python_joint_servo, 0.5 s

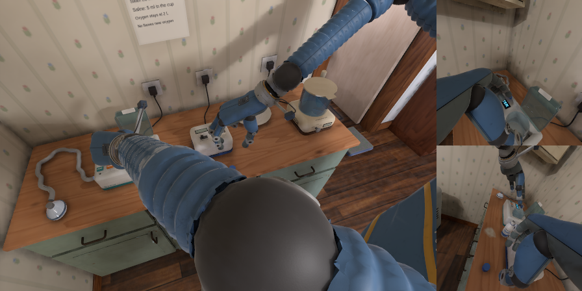R joints 114 46 50 113 -122 -34 62, 688 -190 942, 5 5 -100, 90 43 6, 70, tips 26 27 198, 42 123 200, 11 123 200, -18 64 107. L joints 111 -3 20 58 99 9 -60, 1014 17 998, 29 -57 -77, -88 -47 1, 107, tips 26 -9 198, 42 -141 200, 11 -141 199, -18 -65 106. Torso joints 283. Camera 463 306 1590, 32 -55 -77, -89 -46 -4
right.servo_j([1.998, 0.803, 0.873, 1.981, -2.124, -0.592, 1.086])
right.gripper.move(0.070)
right.move_thumb(0.026, 0.027, 0.198)
right.move_index(0.042, 0.123, 0.200)
right.move_middle(0.011, 0.123, 0.200)
right.move_ring(-0.018, 0.064, 0.107)
left.servo_j([1.938, -0.054, 0.347, 1.008, 1.719, 0.154, -1.040])
left.gripper.move(0.107)
left.move_thumb(0.026, -0.009, 0.198)
left.move_index(0.042, -0.141, 0.200)
left.move_middle(0.011, -0.141, 0.199)
left.move_ring(-0.018, -0.065, 0.106)
torso.move(0.283)

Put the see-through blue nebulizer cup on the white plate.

right.servo_j([1.979, 0.853, 0.981, 2.043, -2.265, -0.892, 1.523])
left.servo_j([1.944, -0.064, 0.327, 1.009, 1.753, 0.143, -1.053])
left.move_thumb(0.026, -0.008, 0.198)
left.move_ring(-0.018, -0.064, 0.106)
torso.move(0.282)
